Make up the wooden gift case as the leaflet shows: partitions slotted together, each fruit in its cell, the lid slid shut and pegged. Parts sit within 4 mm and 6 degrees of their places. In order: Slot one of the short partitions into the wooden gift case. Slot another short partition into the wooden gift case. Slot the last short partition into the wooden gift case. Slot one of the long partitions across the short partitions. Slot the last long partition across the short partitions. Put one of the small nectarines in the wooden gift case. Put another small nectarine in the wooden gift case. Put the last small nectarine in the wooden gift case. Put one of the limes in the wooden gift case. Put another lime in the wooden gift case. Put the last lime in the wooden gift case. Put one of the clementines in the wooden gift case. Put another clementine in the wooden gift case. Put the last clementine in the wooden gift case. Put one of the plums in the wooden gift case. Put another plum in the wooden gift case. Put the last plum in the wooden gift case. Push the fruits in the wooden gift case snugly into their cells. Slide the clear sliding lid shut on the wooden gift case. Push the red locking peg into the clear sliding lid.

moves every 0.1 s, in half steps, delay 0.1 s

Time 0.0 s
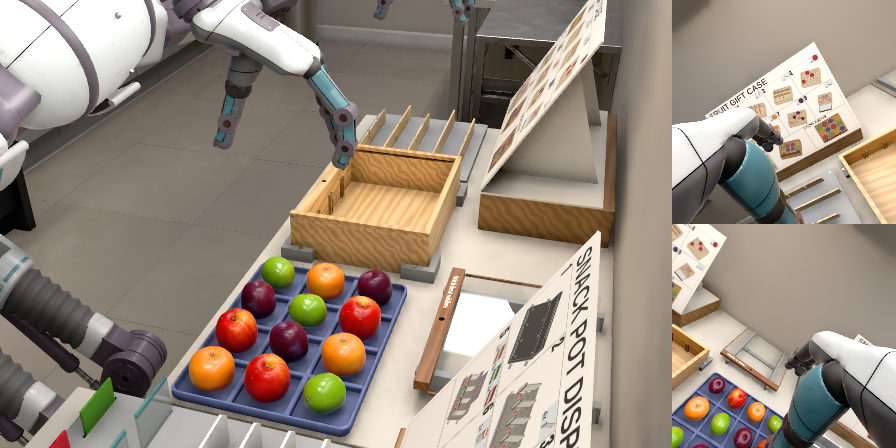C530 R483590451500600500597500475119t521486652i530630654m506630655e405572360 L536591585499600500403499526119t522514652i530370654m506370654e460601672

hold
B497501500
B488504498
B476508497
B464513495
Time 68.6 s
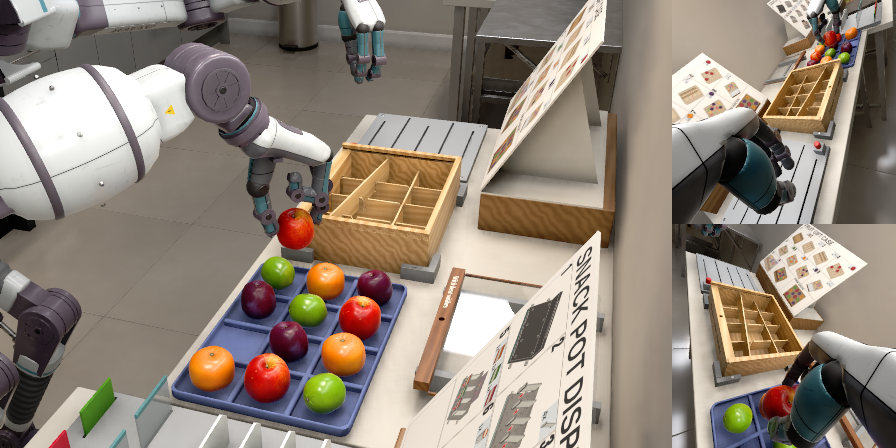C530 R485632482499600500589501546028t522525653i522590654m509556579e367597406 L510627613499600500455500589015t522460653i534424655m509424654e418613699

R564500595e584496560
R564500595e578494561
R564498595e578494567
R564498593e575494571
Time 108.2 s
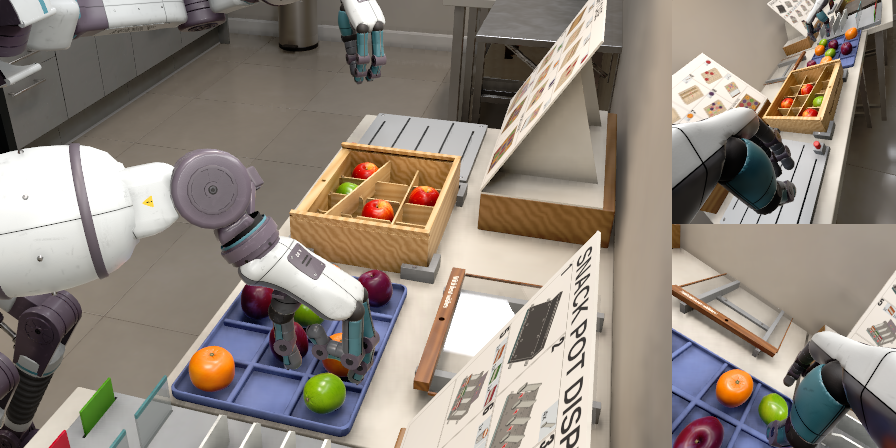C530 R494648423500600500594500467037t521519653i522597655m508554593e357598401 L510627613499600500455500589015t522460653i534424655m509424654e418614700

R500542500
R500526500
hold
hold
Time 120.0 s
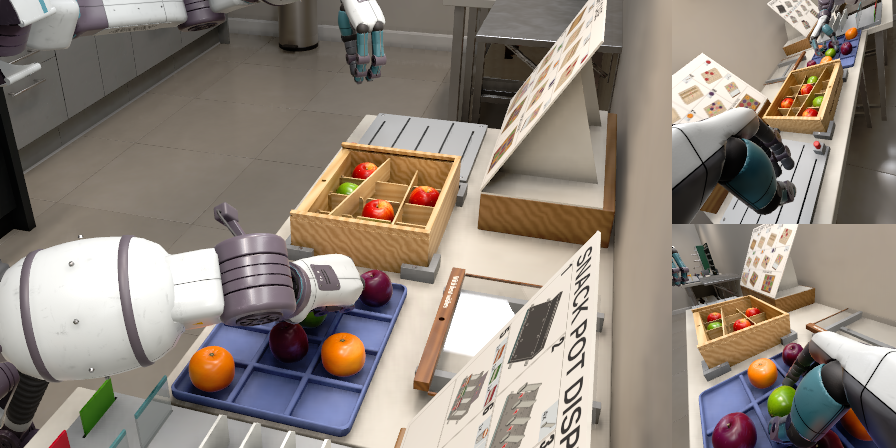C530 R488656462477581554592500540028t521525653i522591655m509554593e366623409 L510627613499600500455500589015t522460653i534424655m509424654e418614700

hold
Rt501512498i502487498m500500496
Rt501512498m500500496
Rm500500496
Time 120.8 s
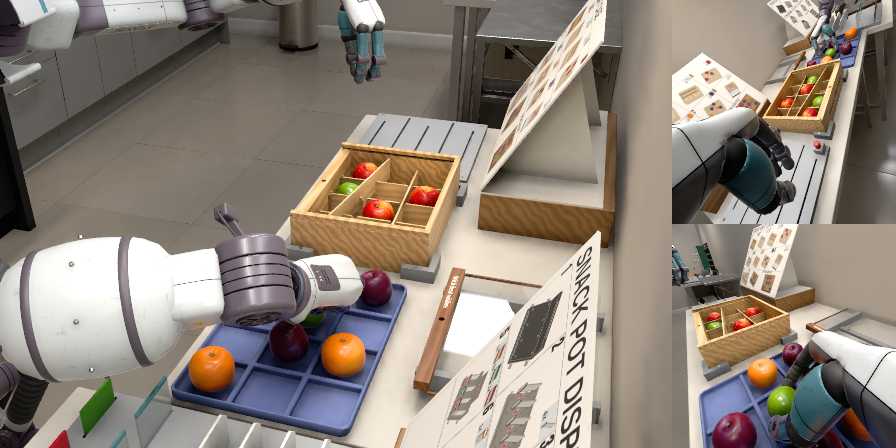C530 R488656462477581554592500540025t521526653i522588655m509554583e366623409 L510627613499600500455500589015t522460653i534424655m509424654e418614700

R500484500m500501497
R500470500
R500462500
R500446500i501489498m500501499
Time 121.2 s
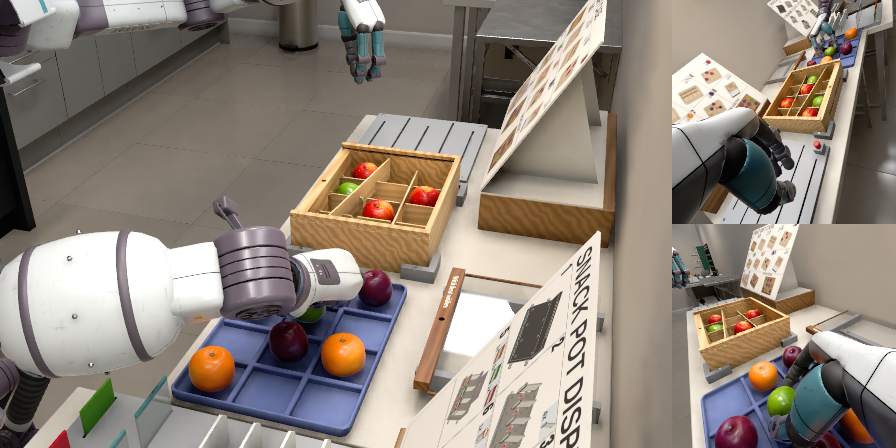C530 R488653462477581554592500540025t521526653i522588655m509555580e366622408 L510627613499600500455500589015t522460653i534424655m509424654e418614700

R502422502e506464496
R509412515500508500500e508460497
R522426538500520500500e504464496
R530454560500530500500e502474496
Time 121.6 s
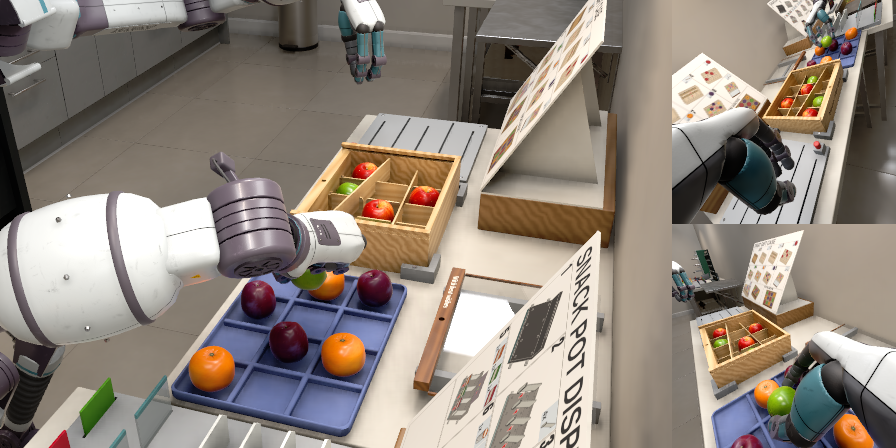C530 R489638463478581554593500538026t521526653i522588655m509556579e367615408 L510627613499600500455500589015t522460653i534424655m509424654e418613700

R537478571500536500500e502480498
R539496573500538500500e508486503
R539500575500538498500e512482505
R537502575500538498500e516480507
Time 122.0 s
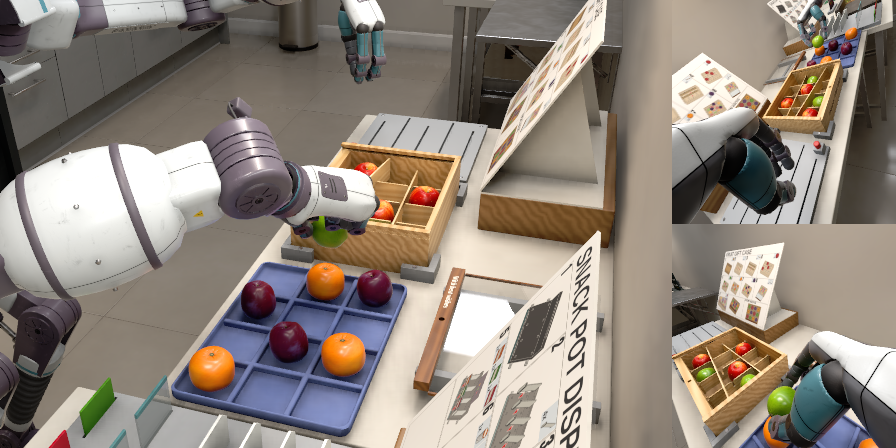C530 R497632477491581558599501515026t521526653i522588655m509556579e369611408 L510627613499600500455500589015t522460653i534424655m509424654e418613700

R537500577500540498500e527476514
R539502577500540498500e535478520
R541502577498538498500e542480527
R539502577498538498500e548484533
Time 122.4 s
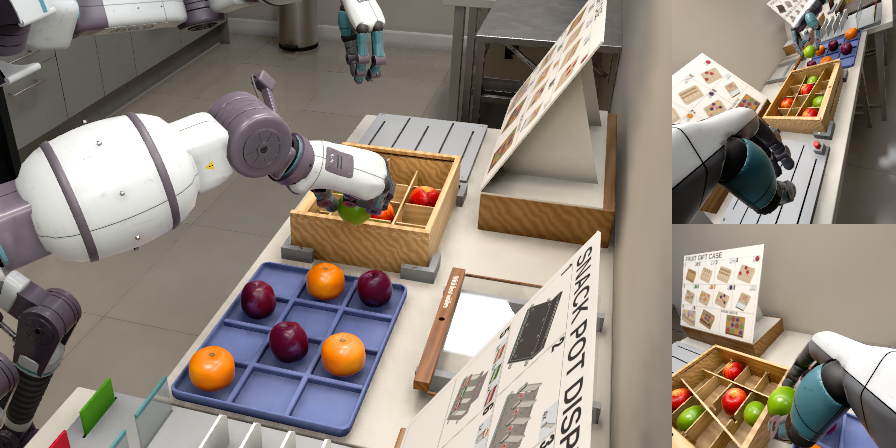C530 R505632493507581559599501487026t521526653i522588655m509556579e374606411 L510627613499600500455500589015t522460653i534424655m509424654e418613700

R539500579498540498500e555488542
R539500579500540500500e565492552
R541502579500540500500e572496563
R541502579498540498500e572498569
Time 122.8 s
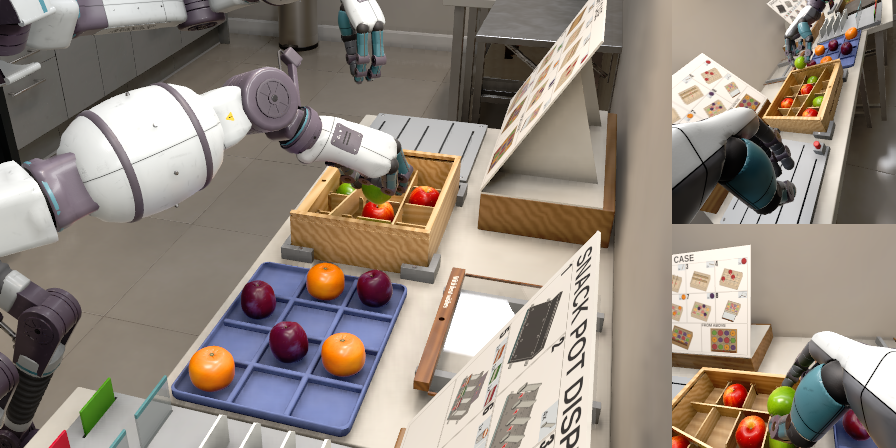C530 R514632509523581554592501460026t521526653i522588655m509556579e386603419 L510627613499600500455500589015t522460653i534424655m509424654e418613700

R541500579498540498500e575498579
R539500579498538500500e576494587
R539502581498538500500e576496597
R541502581498540500500e575494607
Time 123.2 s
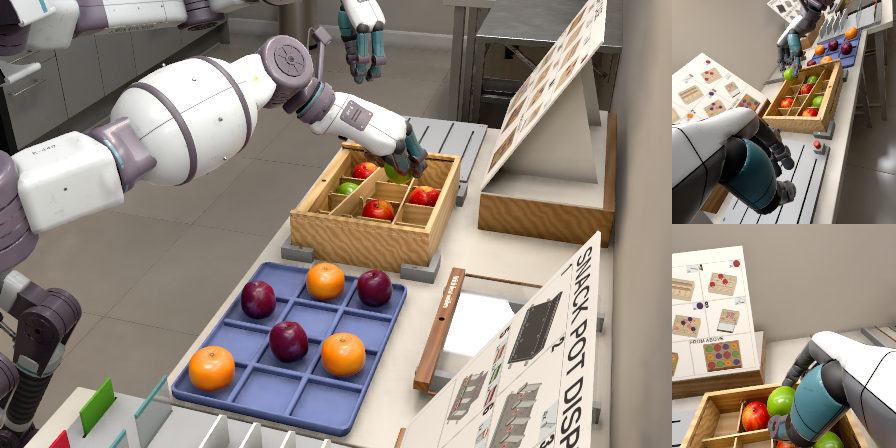C530 R523632524537581546577501436026t521526653i522588655m509556579e401603435 L510627613499600500455500589015t522460653i534424655m509424654e418613700

R541502581498540500500e572492617
R539504579496540500500e564490619
R539502577498538500500e560488626
R534502566498532500500e546492613
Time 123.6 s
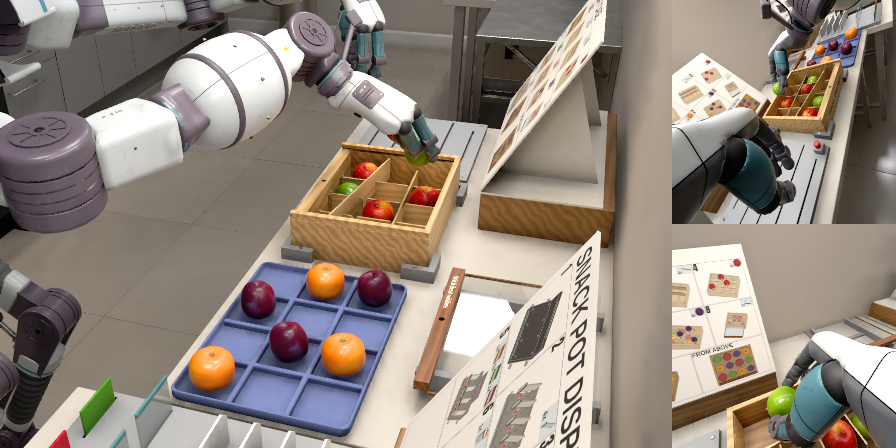C530 R532632540548581534557501418026t521526653i522588655m509556579e415601458 L510627613499600500455500589015t522460653i534424655m509424654e418613700

R525500550498524500500e532496590
R512502529498516500500e518498557
R505500510
hold
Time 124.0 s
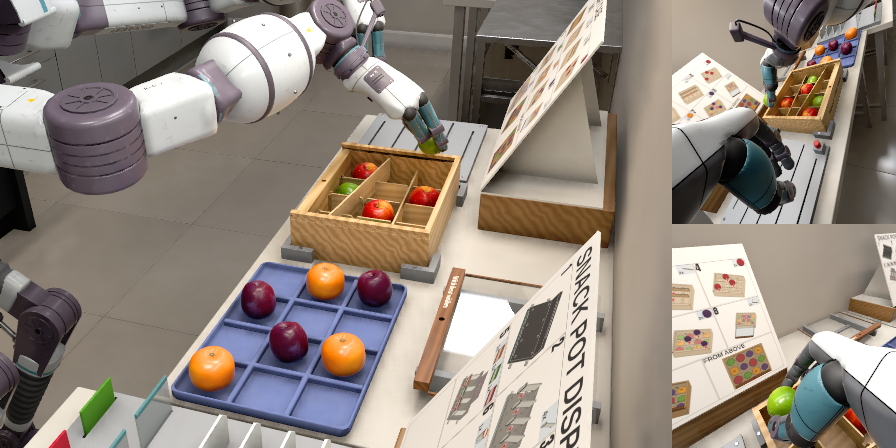C530 R538632551553581525541501409026t521526653i522588655m509556579e422600476 L510627613499600500455500589015t522460653i534424655m509424654e418613700

hold
hold
R504518500
R506534498
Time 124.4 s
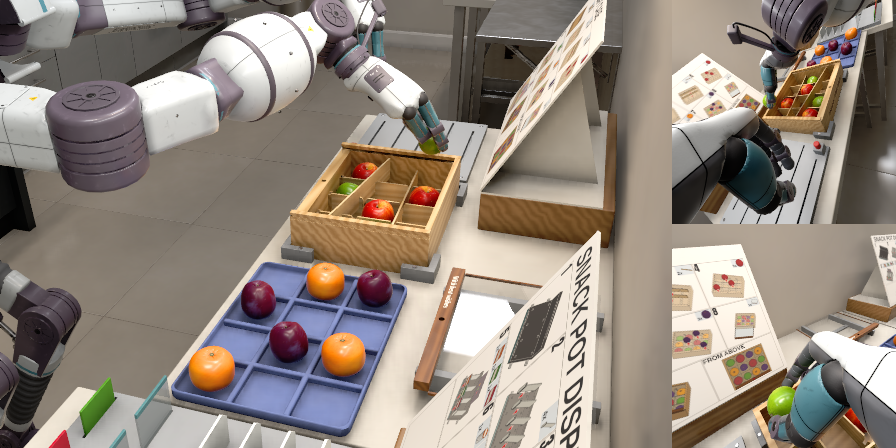C530 R538632551554581524540500408026t521526653i522588655m509556579e422600477 L510627613499600500455500589015t522460653i534424655m509424654e418613700

R508548497
R506546496e500522502
R502546498e500518500
R500538498e500516500
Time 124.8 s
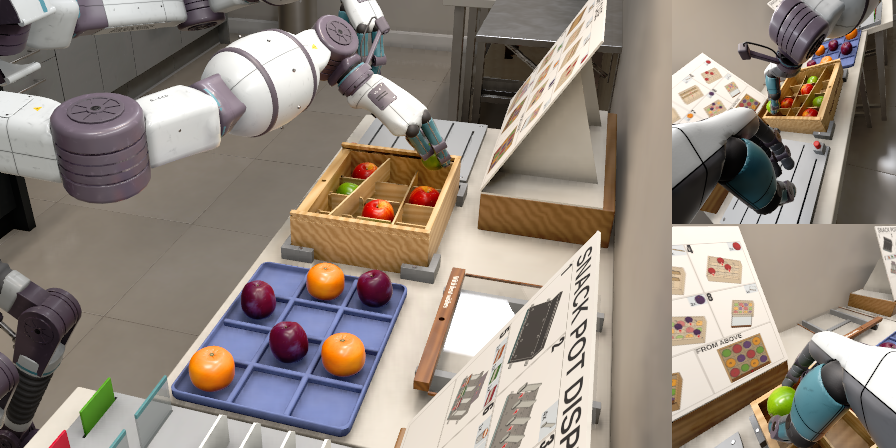C530 R539641550553581524540500408026t521526653i522588655m509556579e422605478 L510627613499600500455500589015t522460653i534424655m509424654e418613700

R502542500e500522504
R506544502t497509499i502487498e500520506
R504522504e500508504 L504504500500500500500
hold
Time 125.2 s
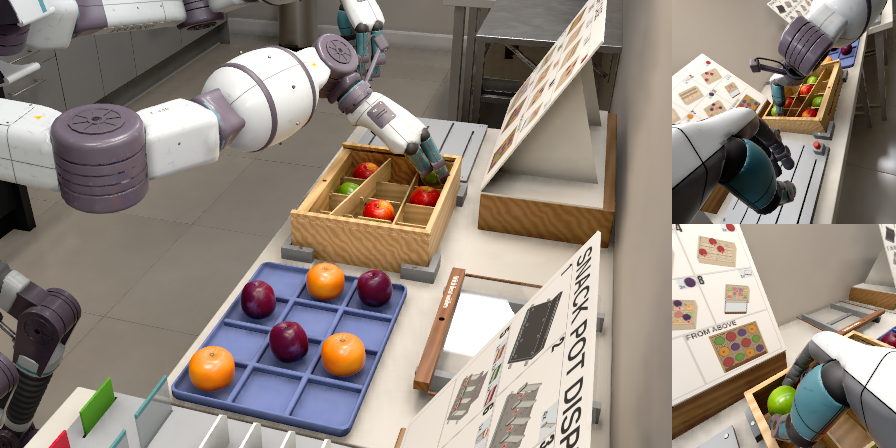C530 R539648550553581524540501408025t521528653i522589655m509556579e422608477 L510627613499600500455500589015t522460653i534424655m509424654e418613700

hold
hold
Rt500498500i499504500
Rt500496500i499505500
Rt500495500
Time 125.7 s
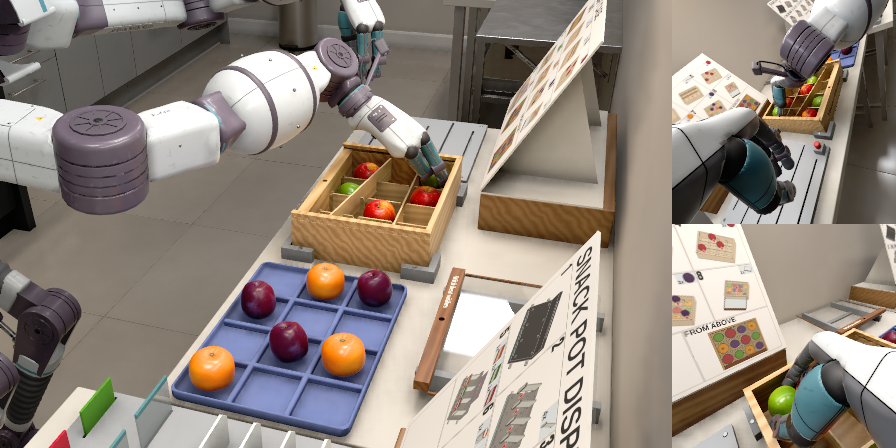C530 R539649550553581524540500408025t520528653i522591655m509556579e422608477 L510627613500600500455500589015t522460653i534424655m509424654e418613700

R502500502t500494500i499505500
Rt501493500
Rt501492501i499505500
hold
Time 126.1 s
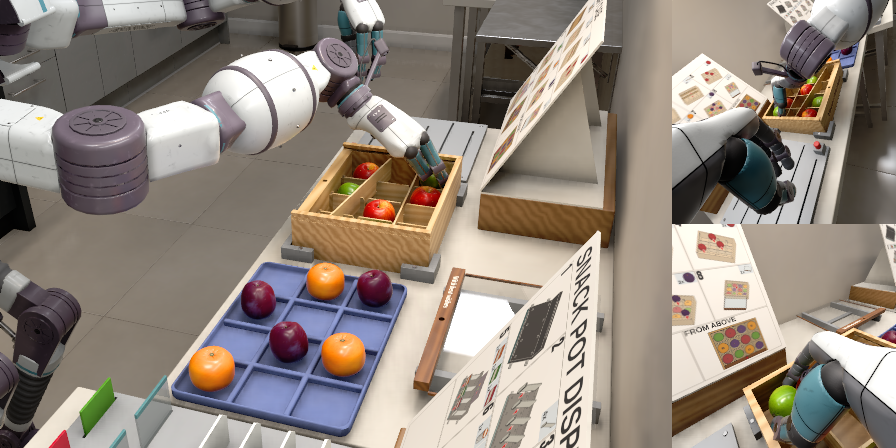C530 R539649550553581524540500408027t519527652i522592655m509556579e422608477 L510627613500600500455500589015t522460653i534424655m509424654e418613700

hold
hold
R496476500t501500500i500501500
R488452493t500500499i500499500
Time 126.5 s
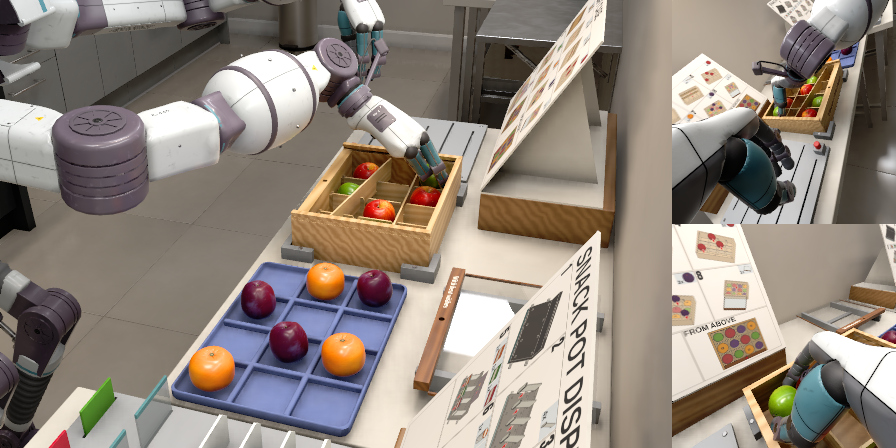C530 R539649550553581524540500408028t518526653i522592655m509556579e422608477 L510627613500600500455500589015t522460653i534424655m509424654e418613700

R479430479498496500500t500501500i500498500e492462463
R469432458494490504500t502500501i500499500m500499514e484456441
R455452431491484507500t502499501m500499510e472466416
R444480412489480509500e455480393
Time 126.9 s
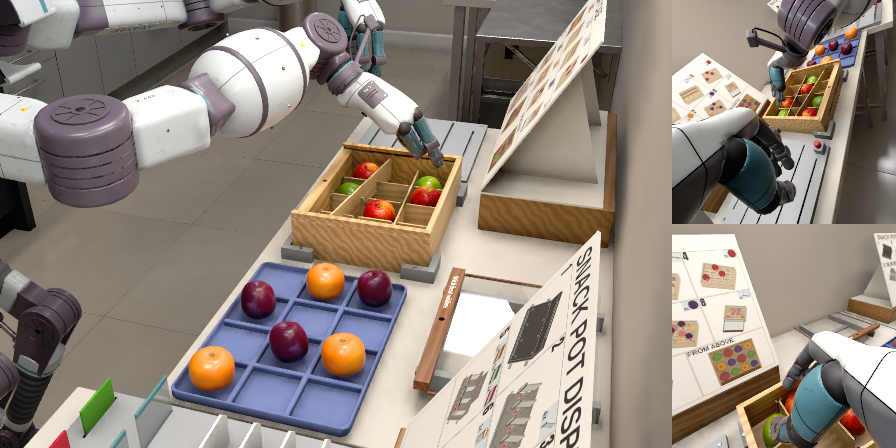C530 R534636544551582524545498410027t520526653i522592655m509554586e420602470 L510627613500600500455500589015t522460653i534424655m509424654e418614700

R438496404489476511500t501499500m500500503e446486386
R438498404489476511500i500499500m500500503e439488388
R438498404487476511500e435488395 L500500502
R438498404487476511500m500500502e429488399
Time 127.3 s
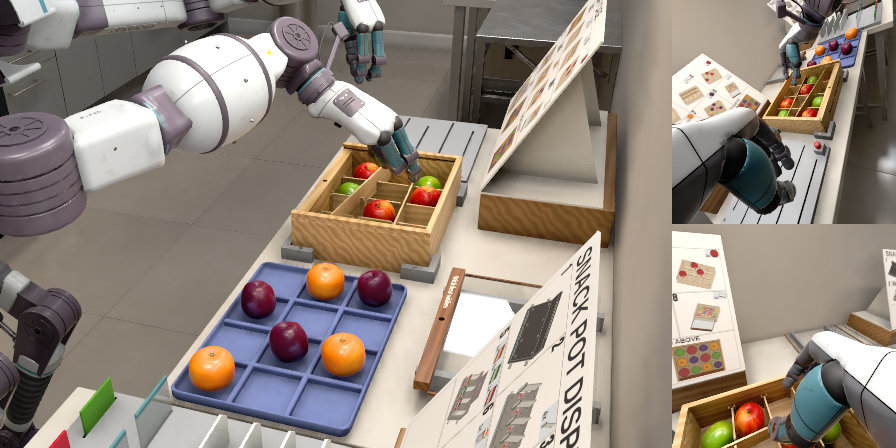C530 R521635524542587524558494419028t521525653i522592655m509554591e409598447 L510627613500600500455500589015t522460653i534424655m509424654e418613700

R438496404489476511500e426484405
R436498403489476511500e422486409
R438500406489476511500e418488414
R438498406487476511500e413486420
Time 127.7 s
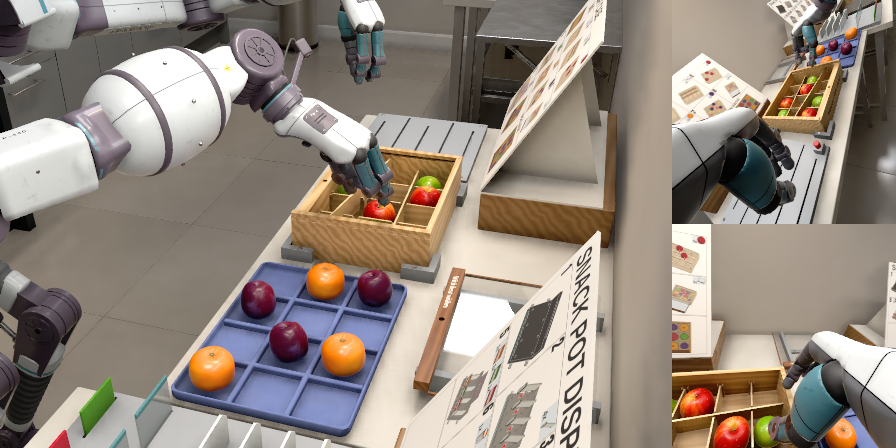C530 R507635504532592522572492431028t521525653i522591655m509554593e394596427 L510627613500600500455500589015t522460653i534424655m509424654e418614700

R436498405487476511500e415488428
R438498406489476511500e409488430
R438500406489476511500e410490438
R438498406489476511500e406490442
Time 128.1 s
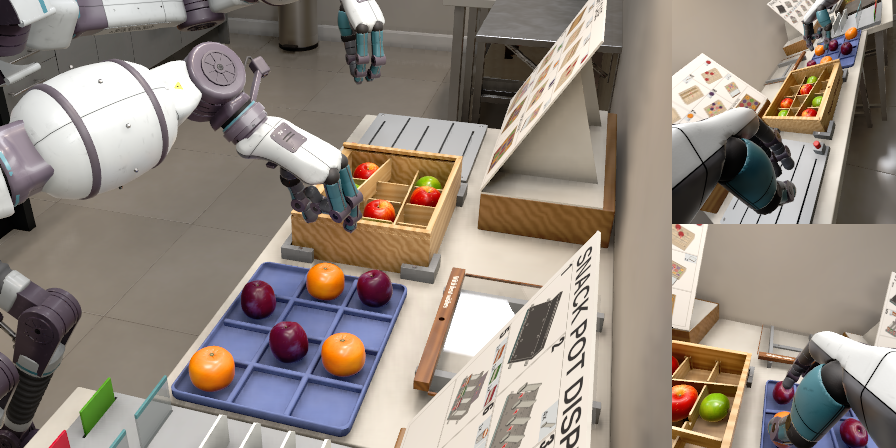C530 R494635484522596518583491445028t521525653i522591655m509554593e376593412 L510627613500600500455500589015t522460653i534424655m509424654e418614700

R438500406489476511500e409490450
R438498406489476509500e407492454
R438498408487476509500e410496460
R438500408487478511500e414494466
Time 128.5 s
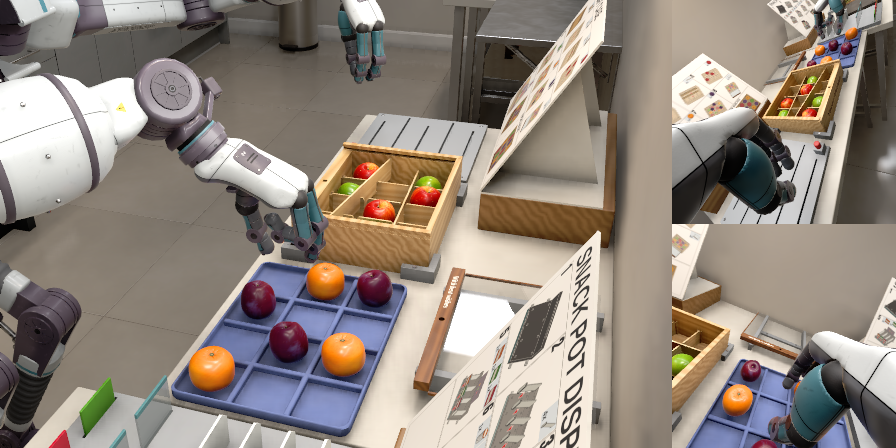C530 R480634464513598512592493462028t521525653i522591655m509554593e357591400 L510627613500600500455500589015t522460653i534424655m509424654e417613700

R438500408489478511500e414496470
R438502408489478511500e416496474
R440514412489478509500
R447524420489480509500
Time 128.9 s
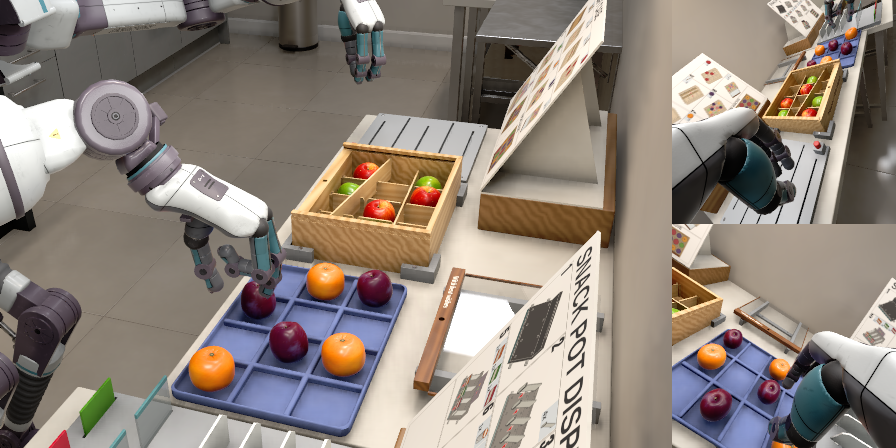C530 R466635444504600504598497478028t521525653i522591655m509554593e338591394 L510627613500600500455500589015t522460653i534424655m509424654e418613700

R464534443493486508500
R482534471496492504500
R493524489
hold
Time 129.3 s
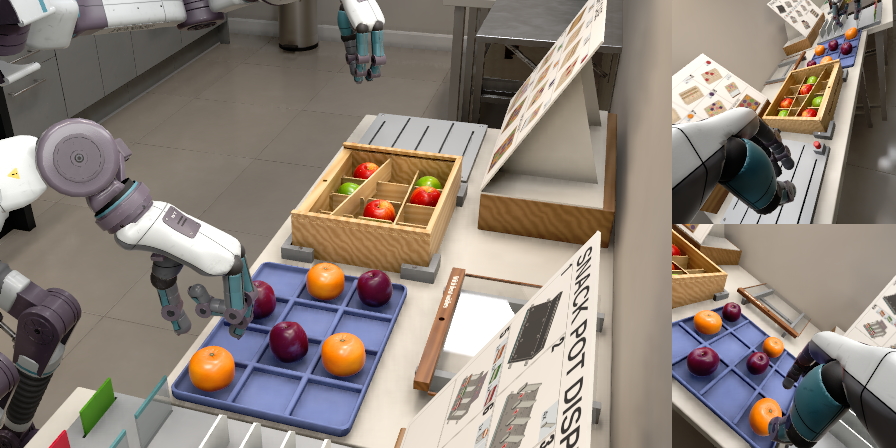C530 R460642434500600500599500487028t521525653i522591655m509554593e327593391 L510627613500600500455500589015t522460653i534424655m509424654e417613700

hold
R498516502t500498500i500502500
R498534502t500495500i499505500
R496548502t500492500i499508500e498508500
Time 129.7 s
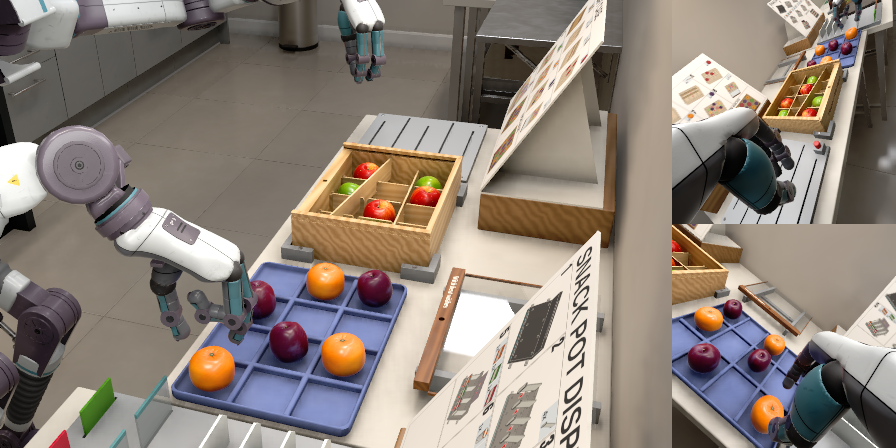C530 R459644434500600500599500487029t521524653i522592655m509554593e327594391 L510627613500600500455500589015t522460653i534424655m509424654e418613700

R496552500t501491500i500509500
R498544500t500494500i500506500
R500534500t500497500
R500516500
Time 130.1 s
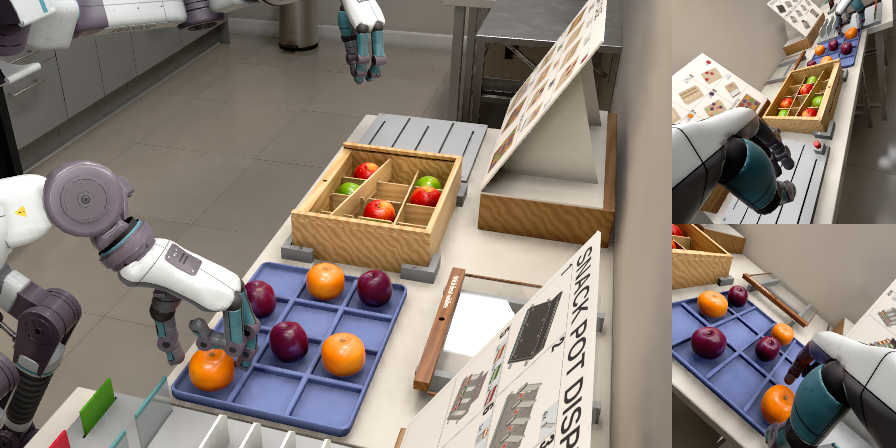C530 R459654434500600500599500487043t521515653i521601655m509554593e326596391 L510627613500600500455500589015t522460653i534424655m509424654e418613700

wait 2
R500500500
Rt500503500i500498500
Rt500506500i500495500
hold
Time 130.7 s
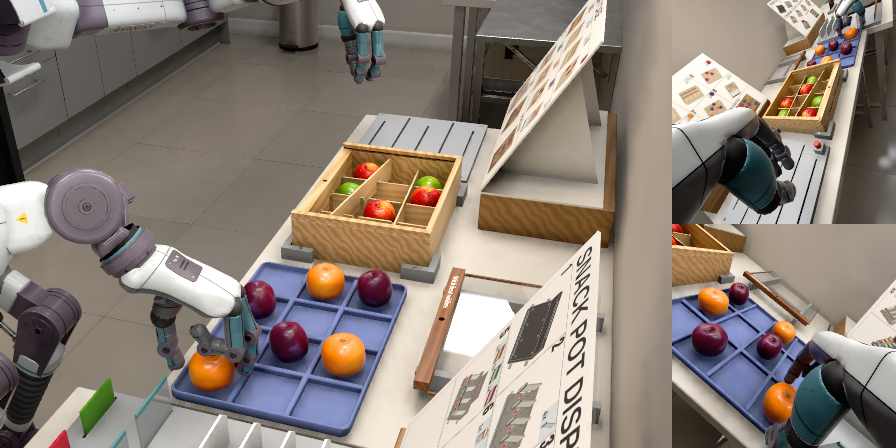C530 R459655434500600500599500487043t521515653i521601655m509554593e326597391 L510627613500600500455500589015t522460653i534424655m509424654e418613700

Rt500505500i500495500
Rt500504500i500495500
Ri500495500
Rt500503500i500495500
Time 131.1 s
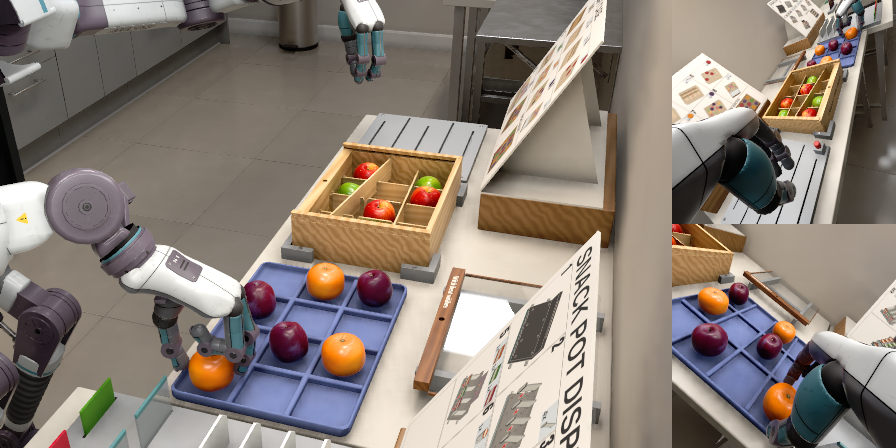C530 R459655434500600500599500487033t521521653i521595655m509554593e326597391 L510627613500600500455500589015t522460653i534424655m509424654e418613700

Rt500501500i500497500
Rt501506499i501493499m500500497
Rt501511498i501489498m500499496
hold
Rt501513498i502488498m500500496
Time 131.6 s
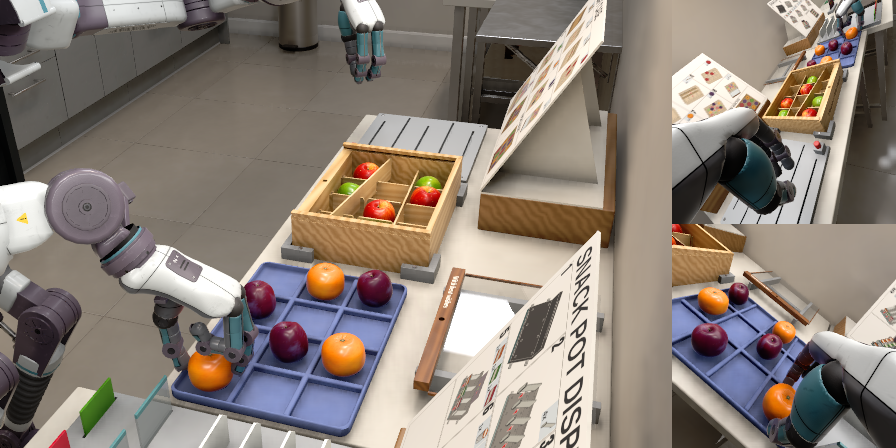C530 R459655434500600500599500487030t521523653i522592655m509554590e326597391 L510627613500600500455500589015t522460653i534424655m509424654e418613700

Rm500500496
Rm500500496
Rm500500496
hold
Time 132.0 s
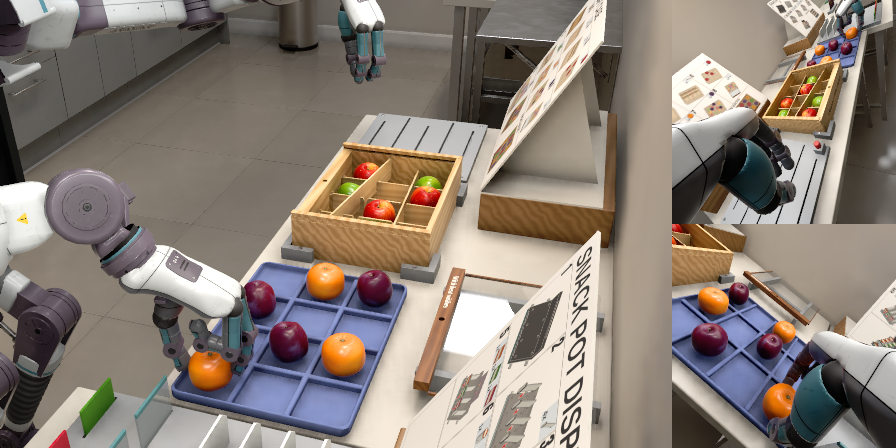C530 R459655434500600500599500487029t521523653i522592654m509553585e326597391 L510627613500600500455500589015t522460653i534424655m509424654e418613700

Rm500500496
R500496500
R500488500m500501497
R500476500
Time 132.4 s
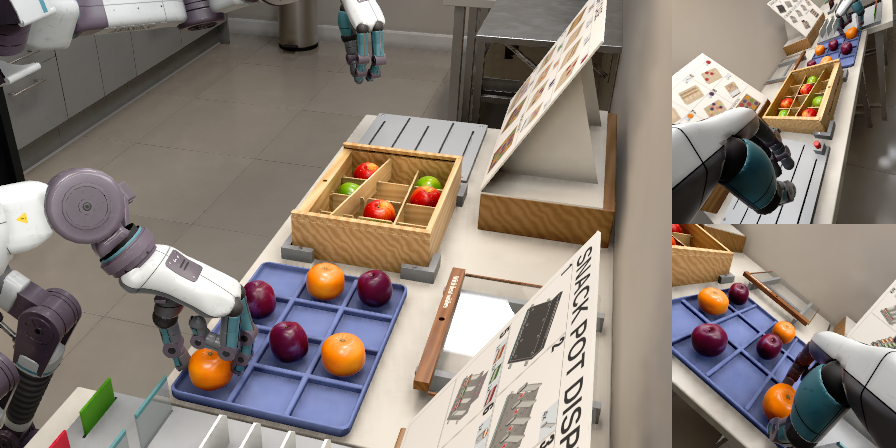C530 R459655434500600500599500487029t521523653i522592654m509554581e326597391 L510627613500600500455500589015t522460653i534424655m509424654e418613700

R500464500
R500452502m500501499
R504428504e510472503
R509408515
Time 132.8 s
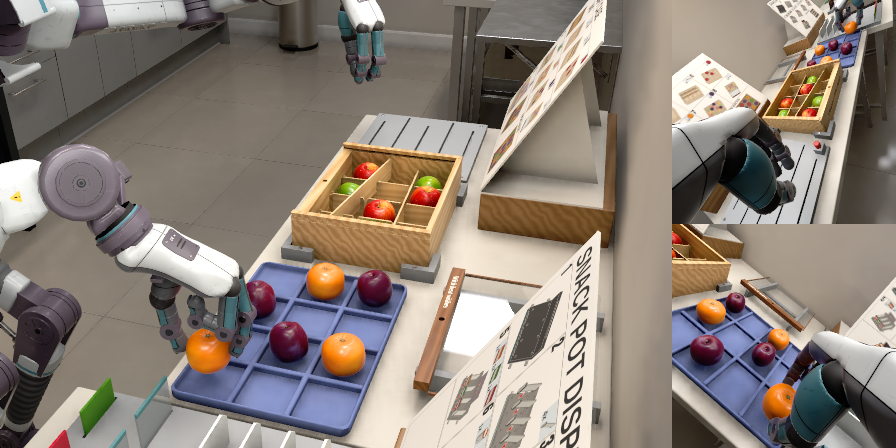C530 R459647434500600500599500487030t521523653i522592654m509555579e326596391 L510627613500600500455500589015t522460653i534424655m509424654e418613700

R525420546
R541452577
R554478594e587482522
R557494600e594484528
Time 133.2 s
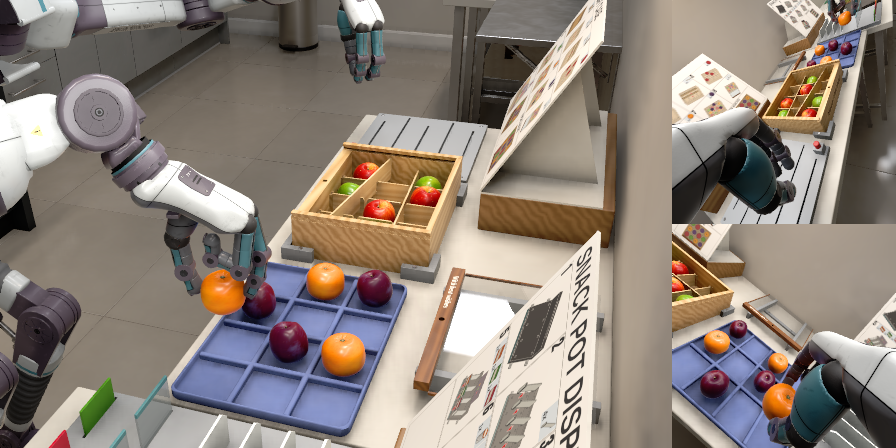C530 R465632445500600500599500487030t521523653i522592654m509555579e335590393 L510627613500600500455500589015t522460653i534424655m509424654e417613700

R555500604e594486532
R553498604e592488536
R553498602e593490542
R555500602e595494549
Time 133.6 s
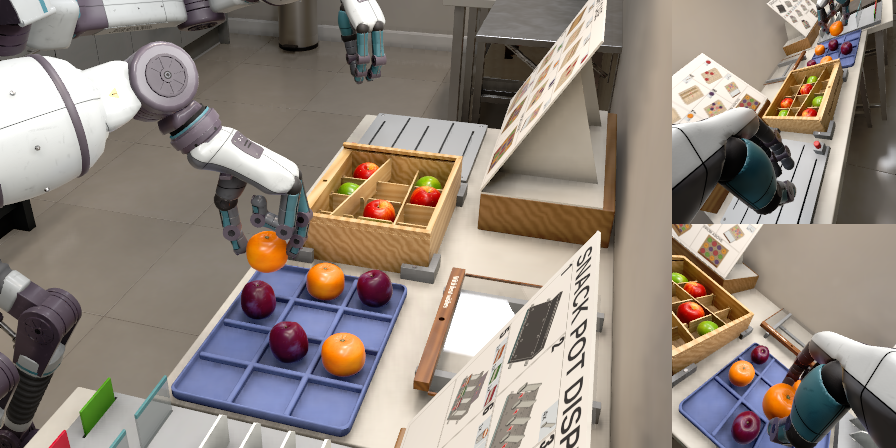C530 R476632467500600500599500487030t522523653i522592654m509555579e355587400 L510627613500600500455500589015t522460653i534424655m509424654e418613700

R555502602e593496552
R555500602e588492556
R553500602e588492562
R555498602e582490564
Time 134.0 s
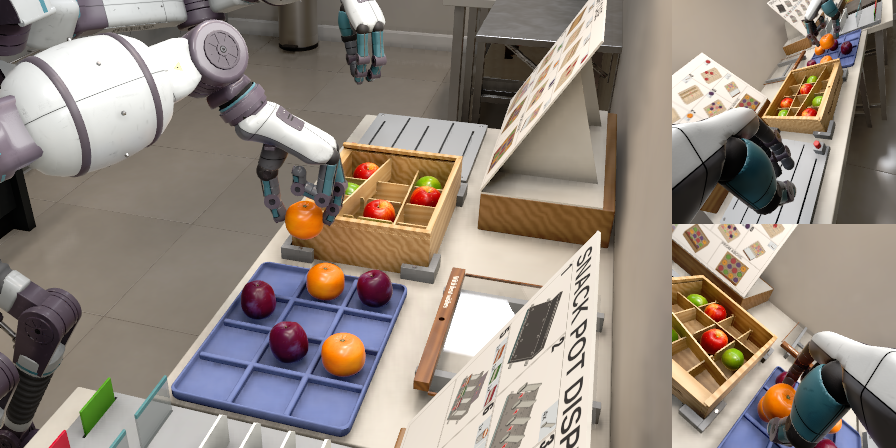C530 R488632488499600500599501487030t522523653i522592654m509555579e374586411 L510627613500600500455500589015t522460653i534424655m509424654e418613700

R553500602e581494570
R555498602e577492573
R555500602e575498577
R553498602e571496581
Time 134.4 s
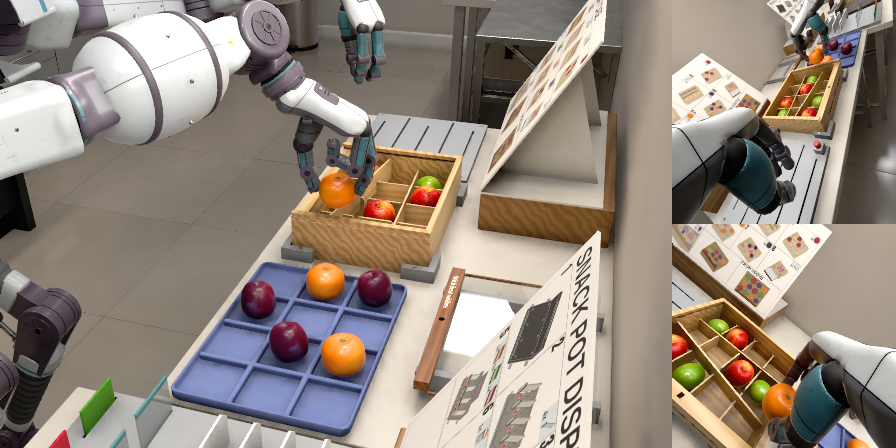C530 R500632510499600500599501487030t522523653i522592654m509555579e392584426 L510627613500600500455500589015t522460653i534424655m509424654e418613700

R553500602e566496585
R555498602e564496591
R553500602e560502592
R553500602e556502596
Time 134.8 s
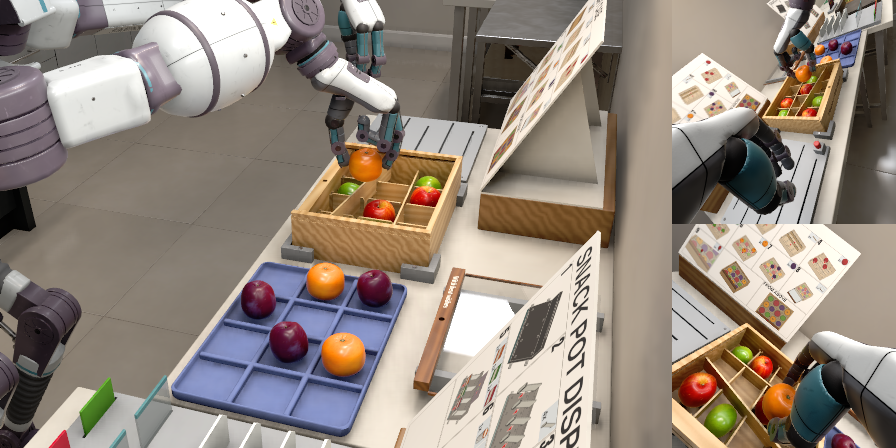C530 R511632532499600500599501487030t522523653i522592654m509555579e407583445 L510627613500600500455500589015t522460653i534424655m509424654e418613700

R554500598e550500598
R552498594e542494597
R539498573
R527498550
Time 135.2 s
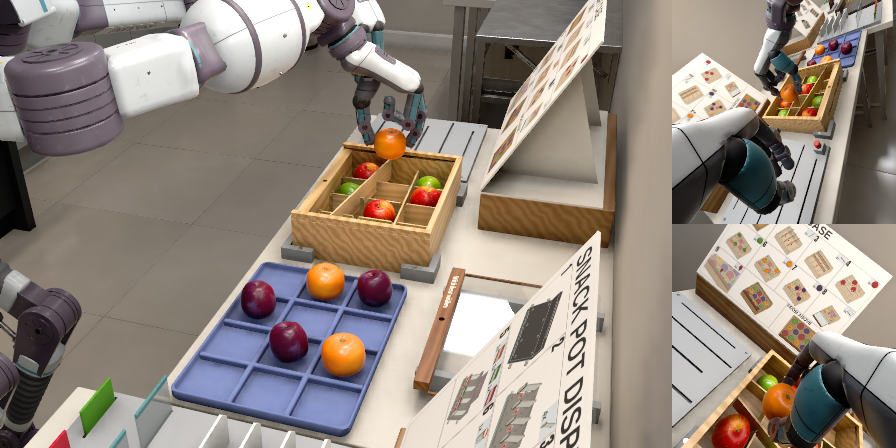C530 R522632552499600500599501487030t522524653i522592654m509555579e418583466 L510627613500600500455500589015t522460653i534424655m509424654e418613700

R513500521
hold
hold
hold
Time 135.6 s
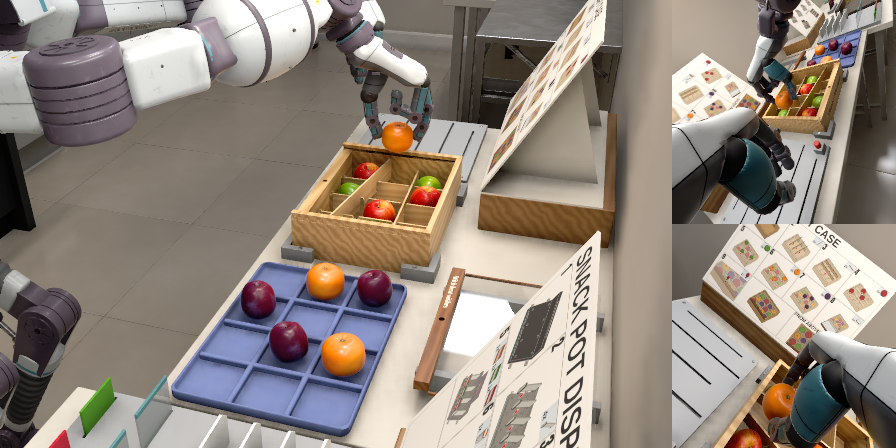C530 R524632556500600500599500487030t522524653i522592654m509555579e420583473 L510627613500600500455500589015t522460653i534424655m509424654e417613700

R504516500
R506534498
R506548496
R506548496t502512499e502524498
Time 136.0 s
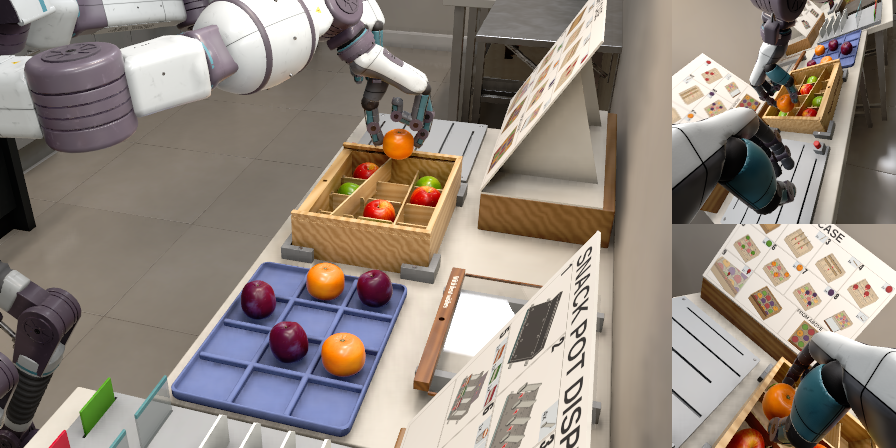C530 R525636556500600500599500487030t522524653i522592654m509555579e421585473 L510627613500600500455500589015t522460653i534424655m509424654e417613700

R502544498e502516500
R500536500
R500530500
R500530500
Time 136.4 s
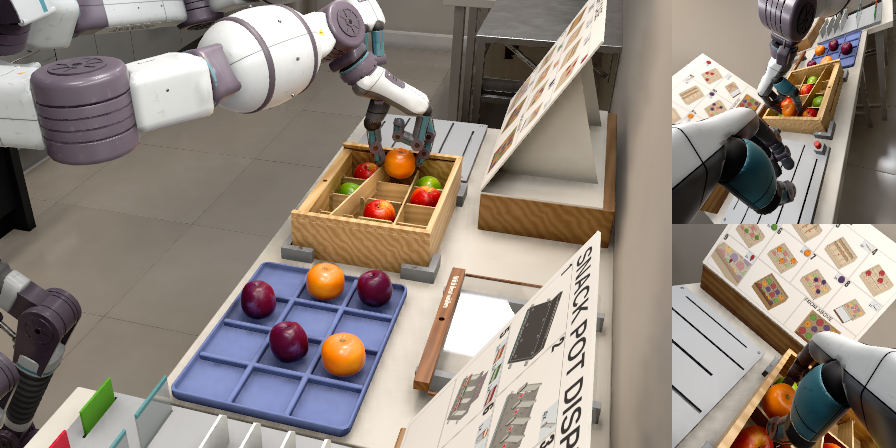C530 R526645556500600500599500487030t523524653i522592654m509555579e421589473 L510627613500600500455500589015t522460653i534424655m509424654e418613700

R500516500
R500506500
Rt500506499i500493499m500500501
hold
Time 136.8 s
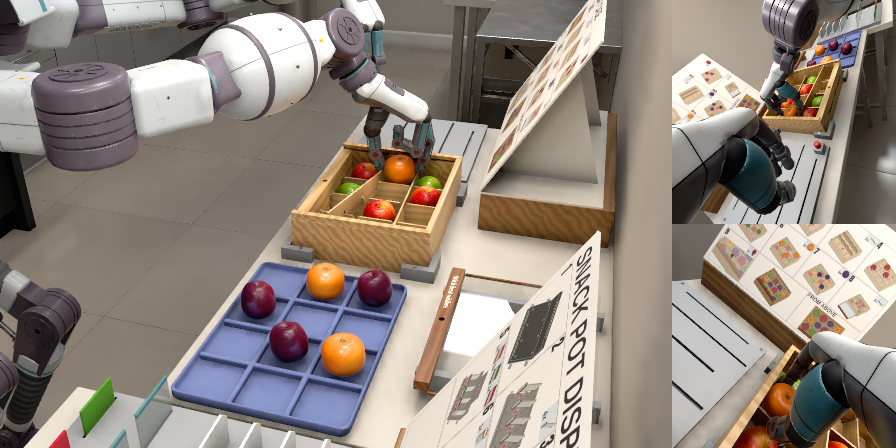C530 R526648556500600500599500487029t523524653i522592654m509555579e421591473 L510627613500600500455500589015t522460653i534424655m509424654e417613700

Rt498494500i499505500m500500503
Rt498491500i500505500
Rt498489500i500505500
Rt498490500i500504500
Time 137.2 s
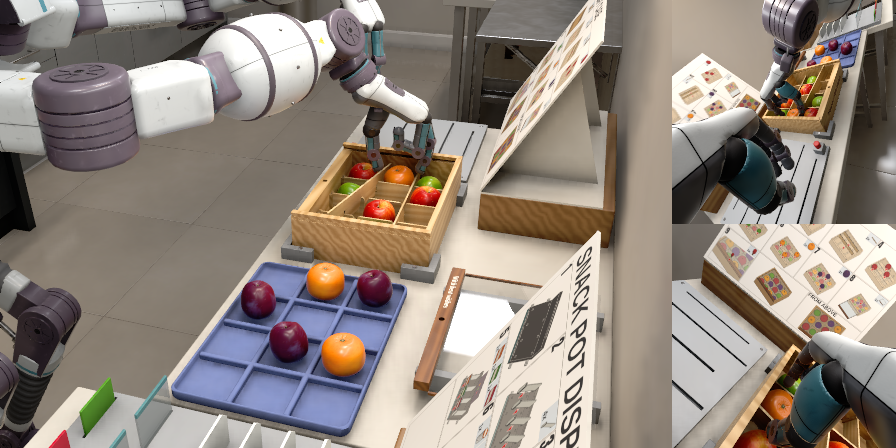C530 R526648556500600500599500487037t522518653i521596654m509555582e421592473 L510627613500600500455500589015t522460653i534424655m509424654e417613700

Rt499494500i500501500
R498502500t500497500i500499500
Rt500501500
Rt501505500
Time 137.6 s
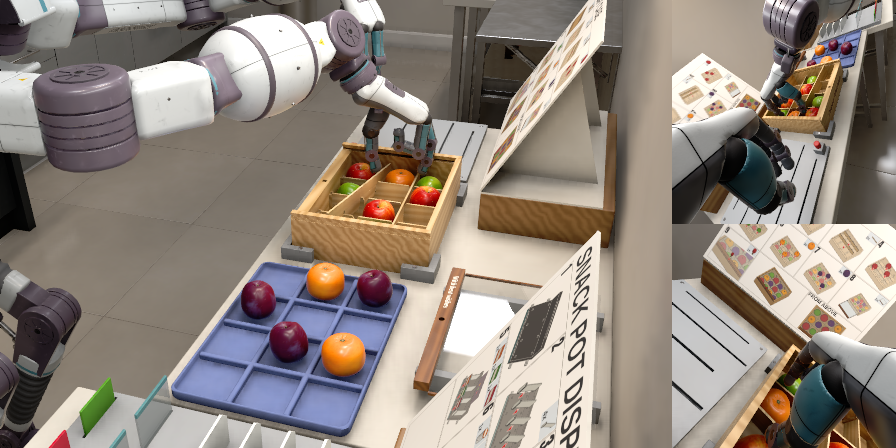C530 R526648556500600500599500487041t521516653i522597654m509555582e421592473 L510627613500600500455500589015t522460653i534424655m509424654e418613700

Rt501508500
Rt500508500
hold
Rt498501500
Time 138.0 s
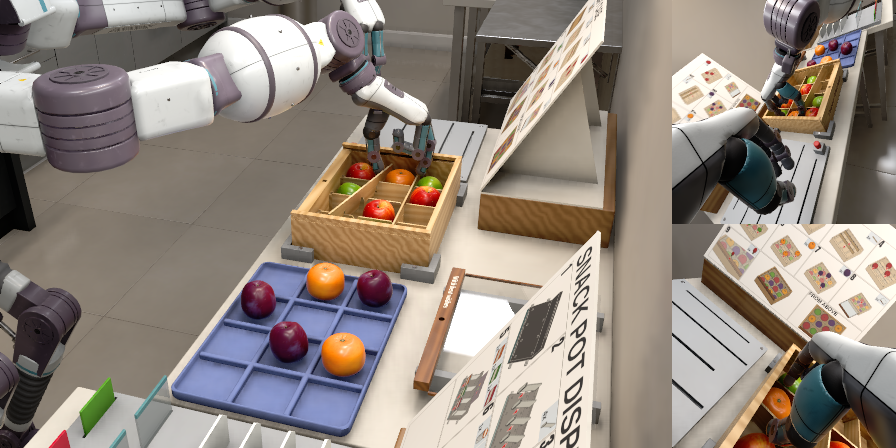C530 R525648556500600500599500487033t522523653i522597654m509555582e421592473 L510627613500600500455500589015t522460653i534424655m509424654e417613700

Rt499497500
R500496500t500496500m500498510
R500476500
R498452496m500500509
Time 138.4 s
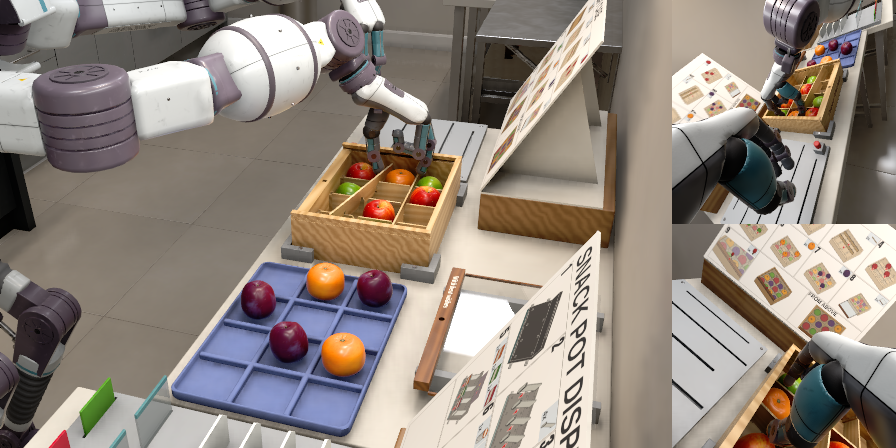C530 R525648556500600500599500487034t521521653i522597654m509554587e421592473 L510627613500600500455500589015t522460653i534424655m509424654e417613700

R489434479496494500500e491456481
R479434458490490499500
R465456431484484497500
R454486413480478497500
